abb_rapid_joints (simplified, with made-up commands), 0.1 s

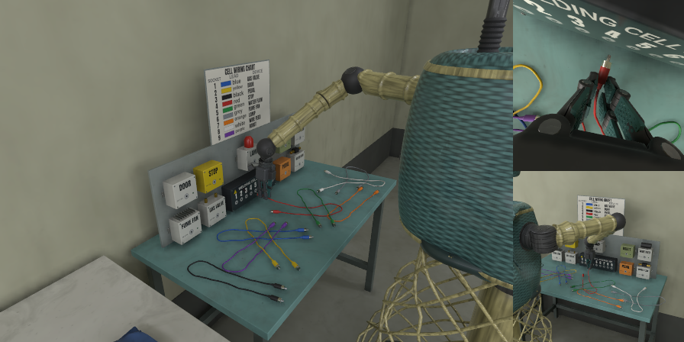R joints 94 28 55 89 -89 -55 59, 804 -113 65, 7 1 -100, 1 -100 0, 14. Torso joints 754. Base. Camera -26 971 775, 58 -71 -40, -79 -62 -3
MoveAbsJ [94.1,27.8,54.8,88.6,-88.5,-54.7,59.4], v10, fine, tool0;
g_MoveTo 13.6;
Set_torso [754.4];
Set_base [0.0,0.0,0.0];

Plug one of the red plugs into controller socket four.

MoveAbsJ [93.9,27.5,54.6,88.2,-88.7,-54.3,59.3], v40, fine, tool0;
g_MoveTo 0.0;
